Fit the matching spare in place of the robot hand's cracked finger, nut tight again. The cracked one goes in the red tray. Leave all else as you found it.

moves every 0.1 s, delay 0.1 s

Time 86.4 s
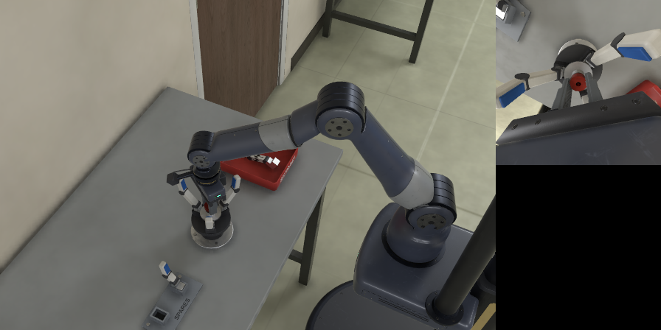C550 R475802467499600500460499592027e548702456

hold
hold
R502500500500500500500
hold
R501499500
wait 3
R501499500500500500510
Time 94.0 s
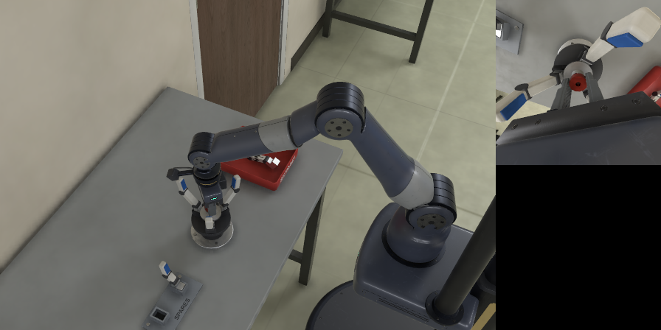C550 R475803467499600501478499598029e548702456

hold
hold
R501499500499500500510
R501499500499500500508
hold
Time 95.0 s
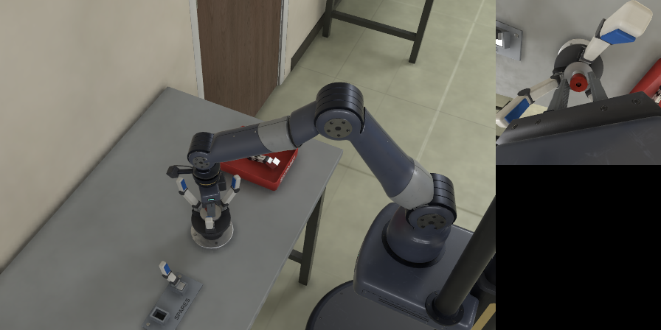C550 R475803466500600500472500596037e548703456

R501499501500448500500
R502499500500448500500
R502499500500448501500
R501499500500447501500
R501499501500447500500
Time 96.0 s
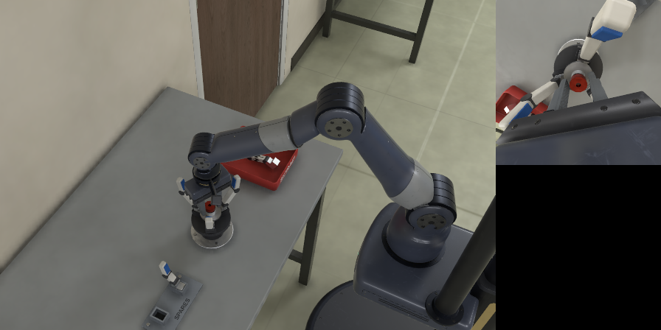C550 R475803467499600501431500428037e548702456

R502499501500447500500
R502499501500447500500
R501499500500448500500
R501499500500447500500
R501500500500447500500
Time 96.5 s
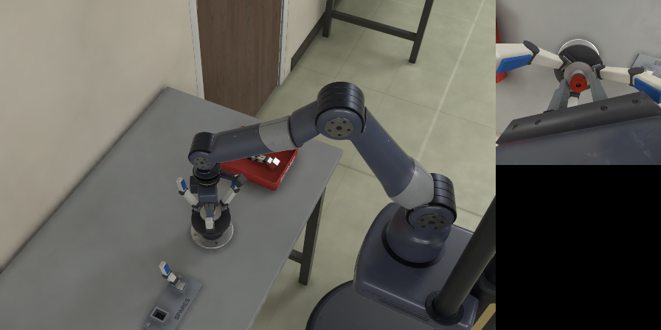C550 R475803467499600500525501403037e548702456

R501500501500448500500
R501499500500448500500
R502499500500448500500
R501499500500447500500
R501499501500447500500
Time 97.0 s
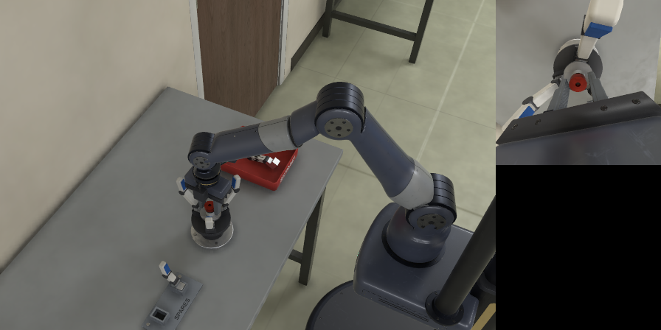C550 R475803466499600500591501459037e548702456

R501499501500447500500
R501499500500448500500
R501499500500452500500
R502499500500469500500
hold
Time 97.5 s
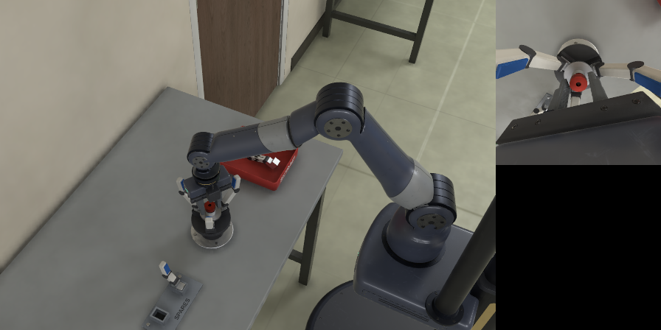C550 R475803466500600500584500554037e548703456

R501499501500498501500
R501499501500500501464
hold
R501499500
hold
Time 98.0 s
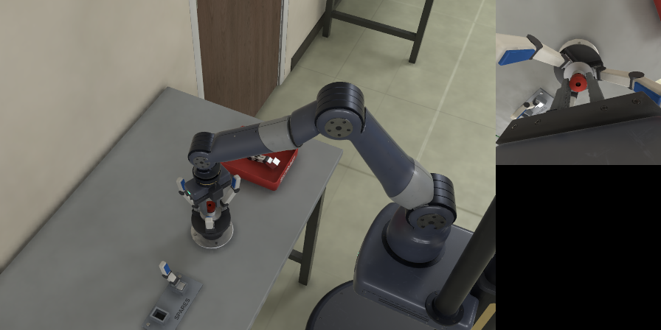C550 R475803467499600500579501561029e548702456

hold
hold
R501499500500522500500
R501499500500545500500
R501499500500552500500
R501499500500552500500
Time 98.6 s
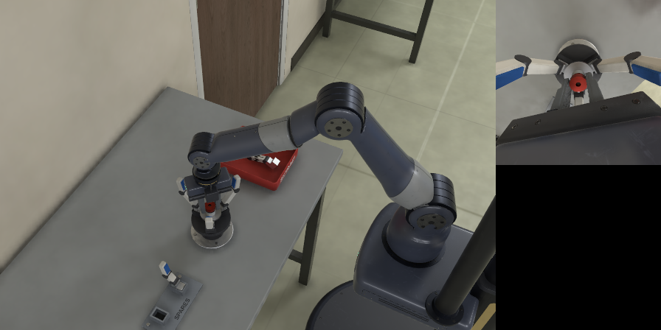C550 R475803467499600500598501522029e548702456

R502499500500552500500
R502500500500553500500
R502500500500554500500
R502500500500554500500
R502500500500552500500
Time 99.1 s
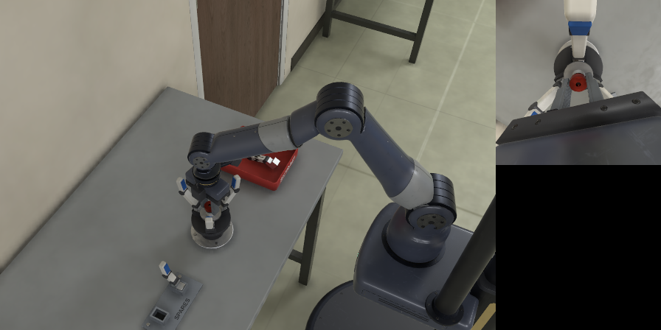C550 R475803467499600500571501429029e548702456

R502500500500552500500
R502500500500552500500
R502500500500552500500
R502500500500553500500
R502500500500554500500
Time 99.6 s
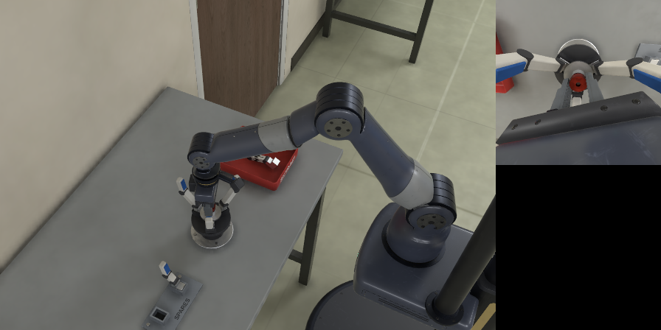C550 R475803467499600500479500402029e548702456

R502500500500553500500
R502500500500552500500
R502500500500553500500
R502500500500553500500
R502500500500553500500
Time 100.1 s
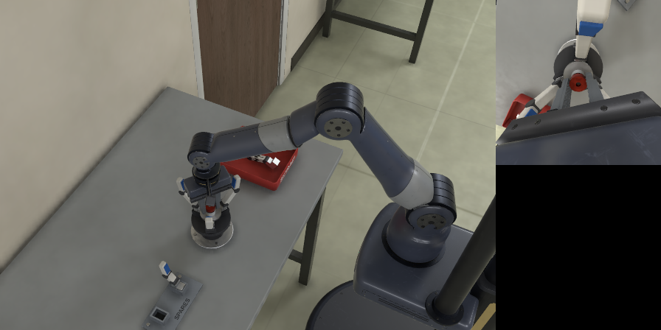C550 R475803467499600500406499466029e548703456

R502500500500552500500
R502500500500553500500
R502500500500553500500
R501500500500553500500
R501500500500552500500
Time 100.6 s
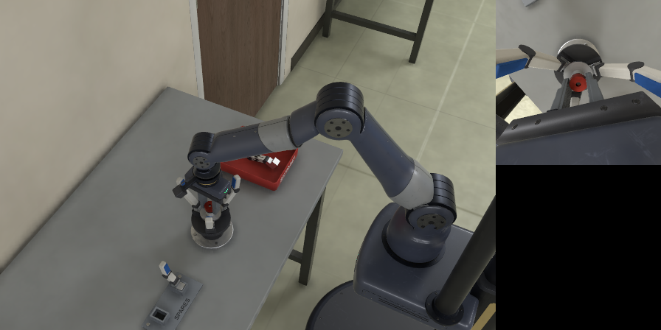C550 R475803467499600500421499561029e548702456

R501500500500553500500
R501500500500549500500
R501500500500530500500
R501500500500511500500
hold
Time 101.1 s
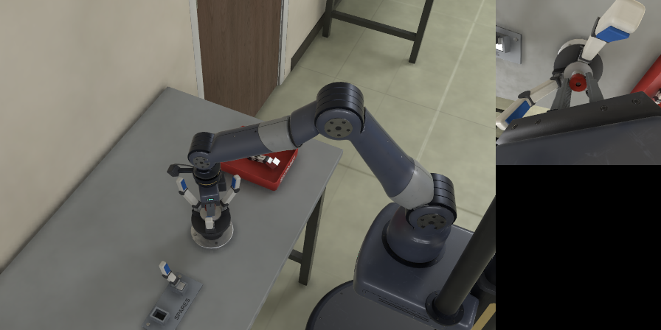C550 R475803467499600500486500599029e548702456

hold
R501500500500500500510
R501500500500500500507
hold
hold
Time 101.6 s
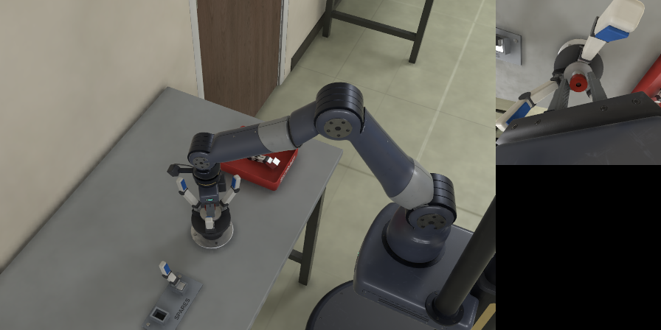C550 R475803467499600500487500599036e548703456

R501498500500496500500
R501499500500477500500
R501499501500458500500
R502499501500449500500
R502499501500447500500
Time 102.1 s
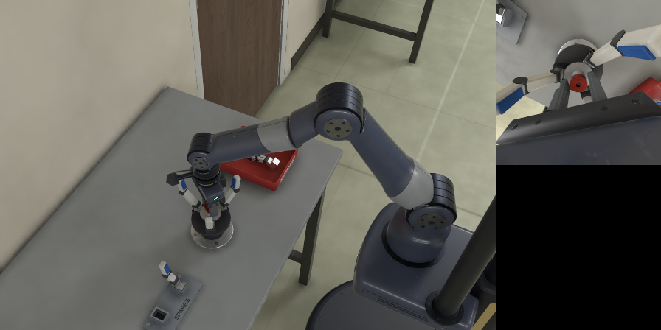C550 R475803467500600500446500584036e548703456

R501499500500448500500
R501499500500448500500
R501499500500447500500
R501499500499447500500
R501499500499447500500
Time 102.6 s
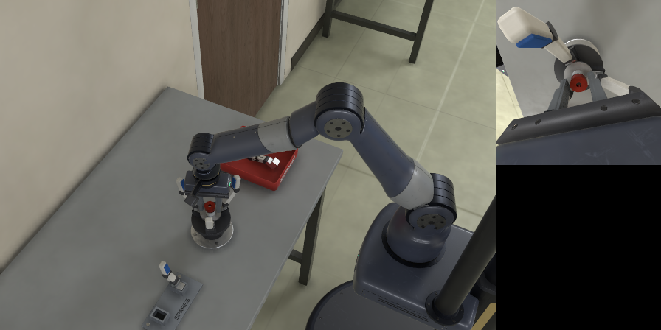C550 R475803466500600501400500499036e548703456

R501500501500448500500
R501499501500447501500
R501499500500448500500
R502499500500448500500
R502499500500448500500
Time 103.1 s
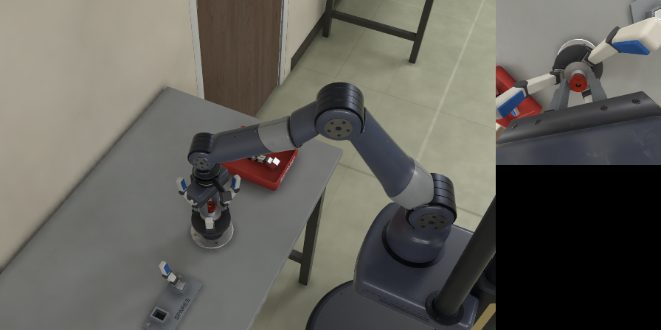C550 R475803466499600501456500410036e548702456

R501499501500447500500
R501499501500448500500
R501499500500448500500
R501499500500447500500
R501500500500448500500
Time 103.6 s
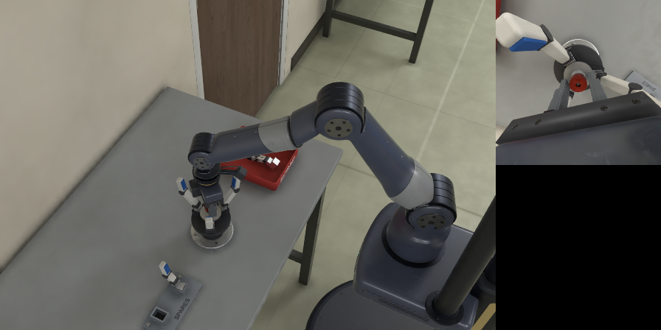C550 R475803466499600500544501410036e548702456

R502500501500448500500
R502499500500447500500
R501499500500448500500
R501499500500448500500
R501499501500447500500
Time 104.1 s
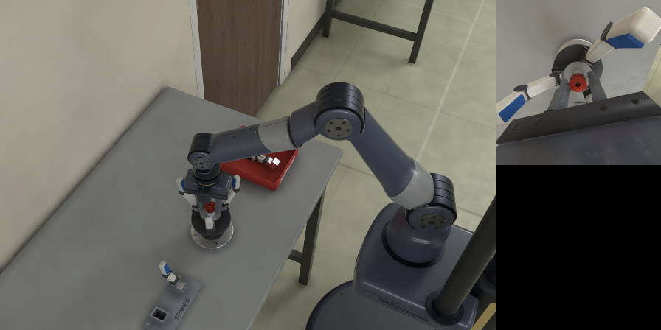C550 R475803466499600500599501488036e548703456

R501499501500447500500
R501499500500451500500
R501499500500469500500
hold
hold
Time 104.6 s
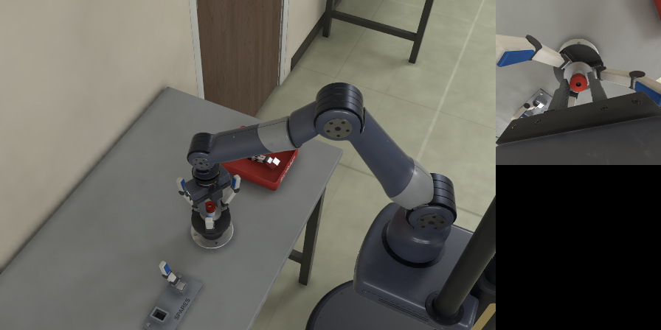C550 R475803466500600500579500561036e548703456

R502499500500500500464
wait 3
R501499501
hold
hold
R501499501500523501500
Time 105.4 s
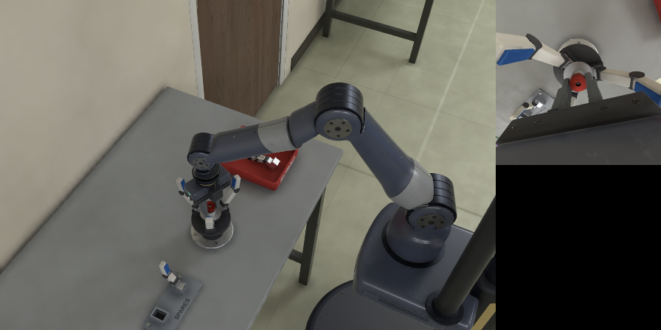C550 R475803466500600500579500561027e548703456

R501500501500545501500
R501500501500552501500
R501500501500552500500
R501500501500553500500
R502500501500553501500
